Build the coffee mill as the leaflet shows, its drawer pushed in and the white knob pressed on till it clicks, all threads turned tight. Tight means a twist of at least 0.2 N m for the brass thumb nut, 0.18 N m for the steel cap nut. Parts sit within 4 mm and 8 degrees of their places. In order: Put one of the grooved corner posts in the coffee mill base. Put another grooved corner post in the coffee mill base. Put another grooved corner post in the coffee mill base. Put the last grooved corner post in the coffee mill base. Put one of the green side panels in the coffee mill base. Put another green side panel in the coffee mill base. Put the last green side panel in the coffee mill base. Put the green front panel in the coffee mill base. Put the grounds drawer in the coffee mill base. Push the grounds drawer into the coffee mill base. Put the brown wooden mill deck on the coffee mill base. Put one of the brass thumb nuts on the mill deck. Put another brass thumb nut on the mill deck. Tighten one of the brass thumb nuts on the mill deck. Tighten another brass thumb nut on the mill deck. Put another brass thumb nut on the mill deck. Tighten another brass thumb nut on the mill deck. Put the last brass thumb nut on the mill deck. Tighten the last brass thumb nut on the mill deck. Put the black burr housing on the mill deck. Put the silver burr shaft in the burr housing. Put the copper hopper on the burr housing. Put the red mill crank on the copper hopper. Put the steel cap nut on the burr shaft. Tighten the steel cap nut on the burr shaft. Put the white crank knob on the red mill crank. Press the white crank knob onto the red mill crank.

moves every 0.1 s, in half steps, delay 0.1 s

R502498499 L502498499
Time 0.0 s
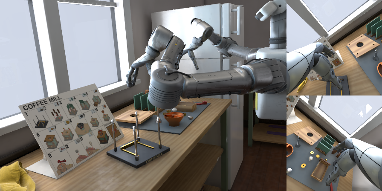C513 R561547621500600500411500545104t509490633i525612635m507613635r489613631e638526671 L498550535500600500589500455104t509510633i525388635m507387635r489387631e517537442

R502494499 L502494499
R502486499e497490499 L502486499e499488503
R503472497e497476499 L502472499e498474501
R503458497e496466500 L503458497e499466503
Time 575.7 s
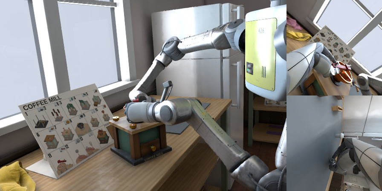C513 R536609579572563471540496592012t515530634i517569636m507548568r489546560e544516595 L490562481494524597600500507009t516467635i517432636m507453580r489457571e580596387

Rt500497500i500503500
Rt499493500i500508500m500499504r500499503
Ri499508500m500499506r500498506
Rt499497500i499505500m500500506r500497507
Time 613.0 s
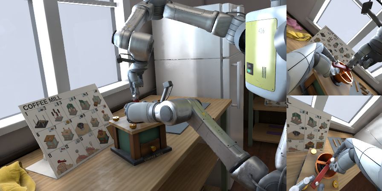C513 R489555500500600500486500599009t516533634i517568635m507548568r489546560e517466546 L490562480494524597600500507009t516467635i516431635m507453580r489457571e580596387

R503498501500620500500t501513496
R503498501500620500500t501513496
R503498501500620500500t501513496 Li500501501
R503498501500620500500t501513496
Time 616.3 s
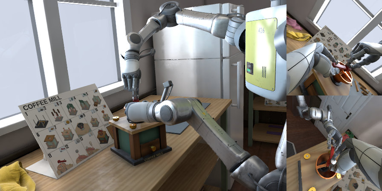C513 R490554500500600500492500400012t515531634i517570635m507548568r489546560e539474587 L490562481494524597600500507009t516467635i516432636m507453580r489457571e580596387

R501500494501380497500
R502498496502380499500i500502500m500499503r500499503
R504496495502380499500t500499500m500499506r500499506
R505498497502380499500t500499500i500501500m500500506r500499507e439504399
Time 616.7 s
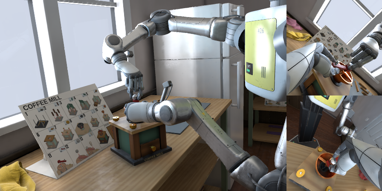C513 R489555501500600499571500429016t515528634i517573635m507548568r489546561e526482574 L490562481494524597600500507009t516467635i516432636m507453580r489457571e580596387

R503498498503380501500t500499500m500500507r500499506
R503498498503378501500m500500506r500499505
R503498498503380501500t500499500i499501500m500500502
R502498499503380501500m499500502r500499502e483460425
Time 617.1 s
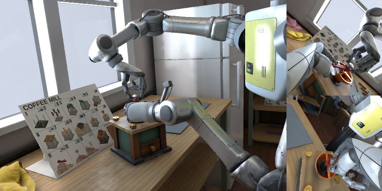C513 R489555500500600498599500511017t515527634i517574635m507547577r489544569e516481556 L490562480494524597600500507009t516467635i516432636m507453580r489457571e580596387

R502498499504380502500m499500502e493444432
R502496499504378502500
R503496501503378501500m500500501e508454476
R503498501501380502500
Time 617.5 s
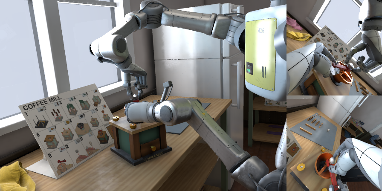C513 R489555500501600499554501584018t515526634i516575635m506547580r489543571e514472544 L490562480494524597600500507009t516467635i516432636m507453580r489457571e580596387

R503498501501380502500
R501498502501380502500e525460527
R501496502501380502500
R503496501500380500500e534484573
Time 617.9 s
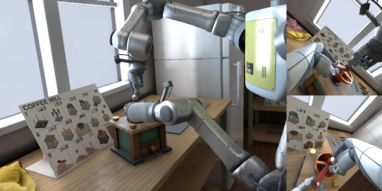C513 R489555500501600500468500595019t515526634i516576635m507547580r489543571e518463547 L490562480494524597600500507009t516467635i516432636m507453580r489457571e580596387

R503498501498380501500
R503500501498380501500
R503498501498382501500e562500603
R503498501497386499500
